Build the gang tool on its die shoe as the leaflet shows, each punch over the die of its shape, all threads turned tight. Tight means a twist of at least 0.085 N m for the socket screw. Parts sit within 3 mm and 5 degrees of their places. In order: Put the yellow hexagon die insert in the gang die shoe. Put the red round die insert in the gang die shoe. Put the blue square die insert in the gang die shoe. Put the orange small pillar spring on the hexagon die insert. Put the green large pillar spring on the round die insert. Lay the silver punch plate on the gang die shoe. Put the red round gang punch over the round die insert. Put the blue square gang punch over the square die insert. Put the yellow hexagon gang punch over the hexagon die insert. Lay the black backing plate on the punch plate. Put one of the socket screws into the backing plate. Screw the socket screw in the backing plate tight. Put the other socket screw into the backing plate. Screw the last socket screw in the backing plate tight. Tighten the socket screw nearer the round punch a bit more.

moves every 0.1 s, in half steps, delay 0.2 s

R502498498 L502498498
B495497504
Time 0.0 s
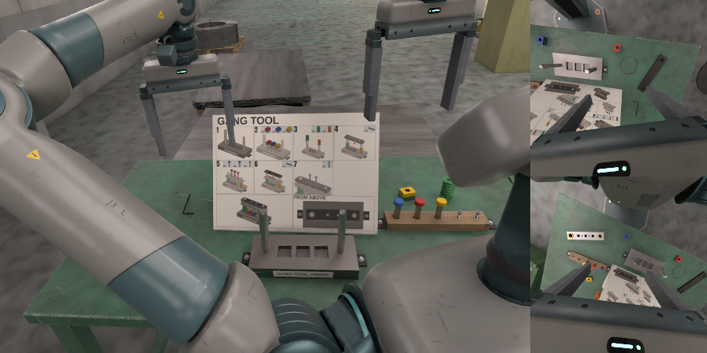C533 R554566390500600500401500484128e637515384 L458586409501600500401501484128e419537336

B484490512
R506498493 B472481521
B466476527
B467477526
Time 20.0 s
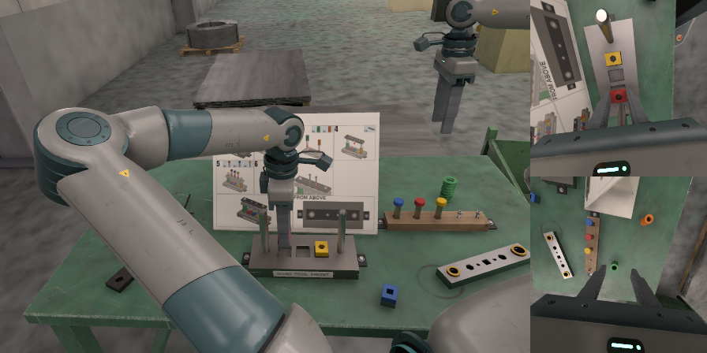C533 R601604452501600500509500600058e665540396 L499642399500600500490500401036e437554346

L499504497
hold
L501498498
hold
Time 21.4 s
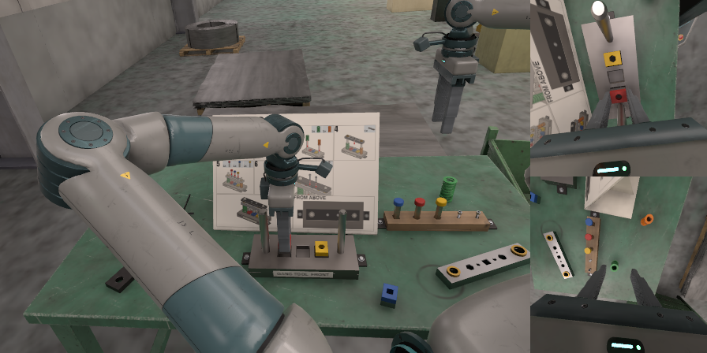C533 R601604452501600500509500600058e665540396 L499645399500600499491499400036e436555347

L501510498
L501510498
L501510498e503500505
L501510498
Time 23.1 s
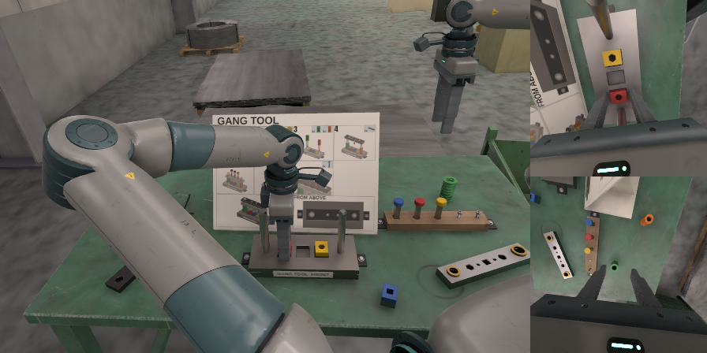C533 R601604452501600500511500599058e664540396 L499649399500600499491499400049e436557348

R439532540502552501503e431518539 L504410493
R423548552502564501500e416528547 L516390488502502501500
R415560557502572501500e406540554 L529380482500504500503
R413566559502574501500 L549384469500508500500
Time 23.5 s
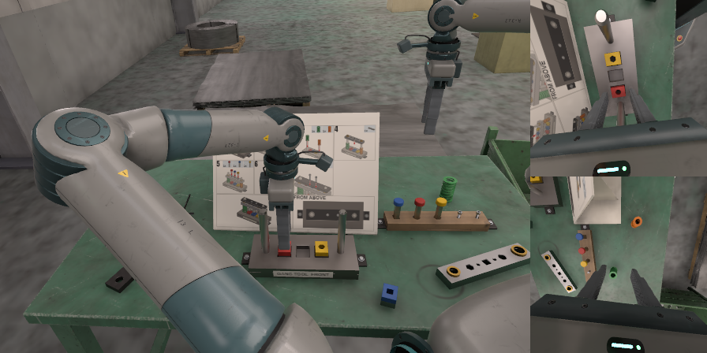C533 R591609459501600500537500593061e654542401 L500636398500600500491500400049e437551344

R413568559502574501500 L567396458500512500500e542440488
R420568555502568501500e403554543 L588418446500516500500e551442499
R428564549502560501500 L601440437500518500505e558446508
R441560540502550501500e432562537 L611466432498518499500e561454519
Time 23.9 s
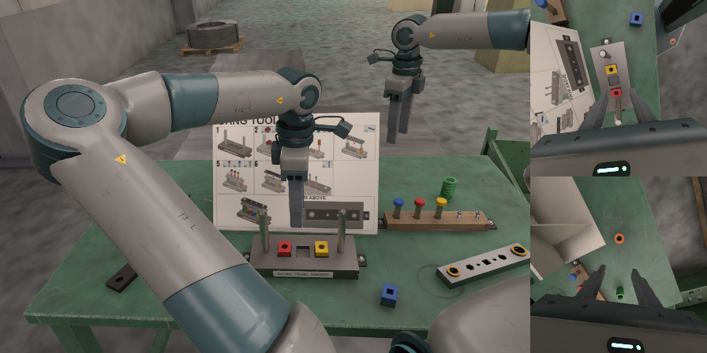C533 R576620469501600499573500568061e637549409 L510618392500600501484501401052e443540341

R453556531502540501500e446560531 L614486429498518499500e567460527
R466550523502530501500 L616508429498520499500e571466535
R476544516502522501500 L614526431498520499504e575474540
R485532508 L604550436498518499500e577484549
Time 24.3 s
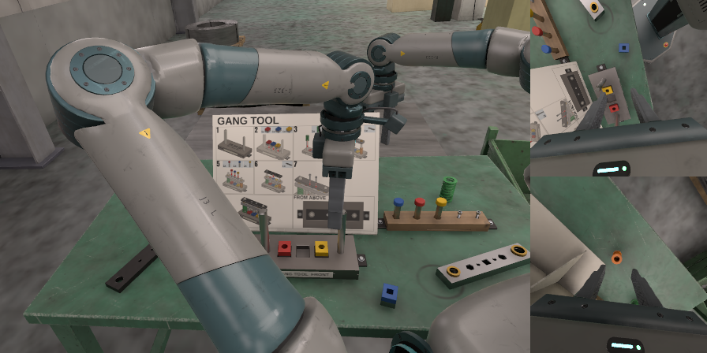C533 R568631476501600499588500547061e627558415 L529614381499600500473500404057e455532344

R492522504502506501500 L591570442501516498500e575496555
R498512499 L571586455501512498500e565508560
R501506498 L552594466499510497500e555518559
L532592477
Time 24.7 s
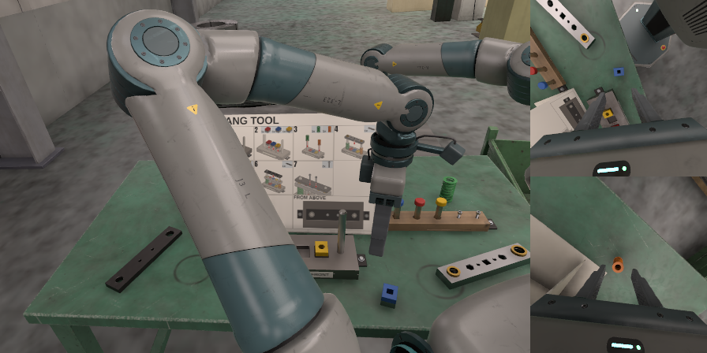C533 R565636477500600499591500542061e624561416 L545624371499600501464500407061e469529351

L519582485
L511568491501502498500
L506554494
L503540497
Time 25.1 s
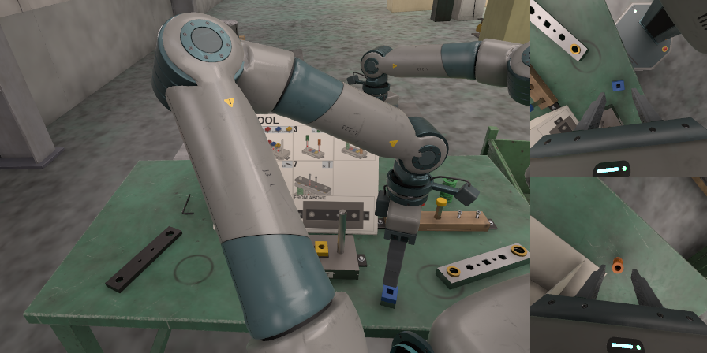C533 R566636477500600500591500542061e625561416 L550639368499600500462499408061e476533360

L501528496
R499498497 L501516498
hold
hold
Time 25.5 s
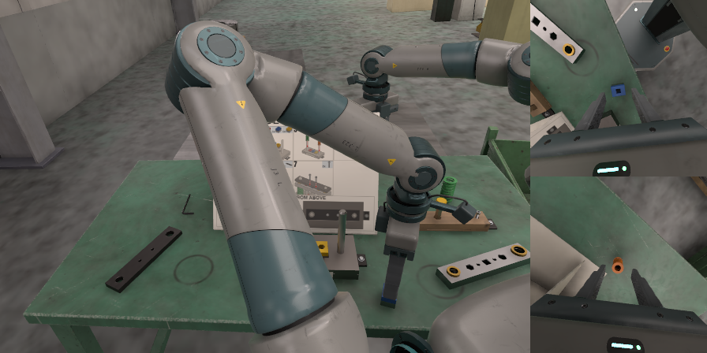C533 R566636477500600500591500542061e625561416 L550645368500600500461500408061e478535363

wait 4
L499500497
hold
hold
L499498497
hold
hold
L501512498e504506508
L501528498e510512516
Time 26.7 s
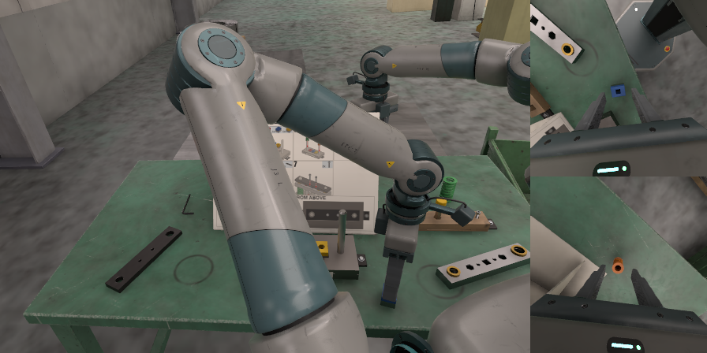C533 R565636477500600500591500542061e625561416 L550646368500600500461500408061e478535363

L501538498e512516521
L501540498500498500500e510518522
L499532497e509516518
L499522497e504514514
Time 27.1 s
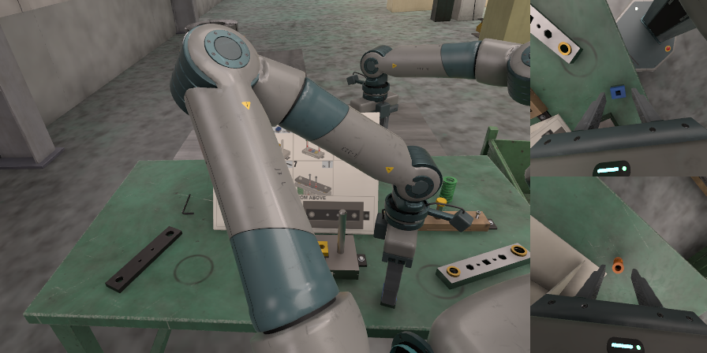C533 R565636477500600500591500542061e625561416 L550650368500600500461500408061e480537366

Le500510508
L501504498
hold
hold
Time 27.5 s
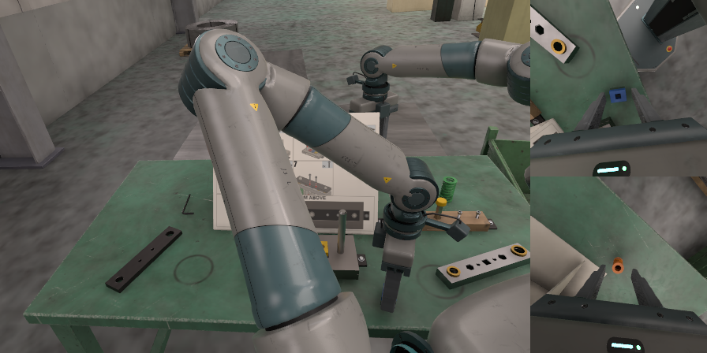C533 R565636477500600500591500542061e625561416 L550654368500600500462500407061e481538367

hold
L499498497500500500460
L499498497500500500460
L501498498500500500460
L501500498500500500490
